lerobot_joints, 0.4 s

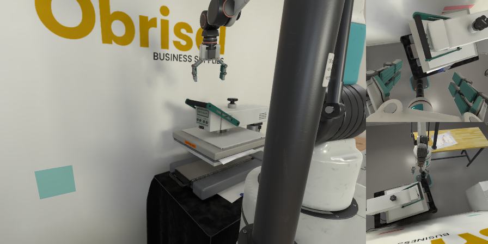R joints 13 5 108 -7 78 14, 566 -159 1534, 18 -17 -97, -46 -89 7, 120. Torso joints 474. Camera -122 421 1545, 82 -52 -24, -53 -85 2
{"j1.pos": 13.4, "j2.pos": 4.9, "j3.pos": 107.7, "j4.pos": -7.3, "j5.pos": 77.8, "j6.pos": 14.3, "grip.pos": 100, "t1.pos": 474.3}

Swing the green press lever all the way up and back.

{"j1.pos": 9.0, "j2.pos": 6.8, "j3.pos": 114.1, "j4.pos": -15.8, "j5.pos": 72.7, "j6.pos": 5.9, "grip.pos": 100, "t1.pos": 474.3}
